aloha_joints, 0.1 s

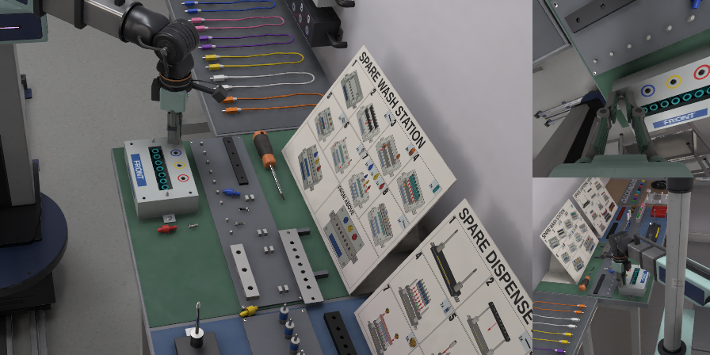R joints -49 85 72 72 0 -85 -21, 443 456 61, 0 0 -100, 94 -33 0, 14. Torso joints 699. Base. Camera 1760 216 1137, -71 25 -66, 25 96 9
[-0.860, 1.488, 0.072, 0.072, -0.001, -1.488, -0.373, 0.14, 0.699, 0.000, 0.000, 0.000]

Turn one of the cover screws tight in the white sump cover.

[-0.860, 1.488, 0.072, 0.072, -0.001, -1.487, -1.019, 0.14, 0.699, 0.000, 0.000, 0.000]
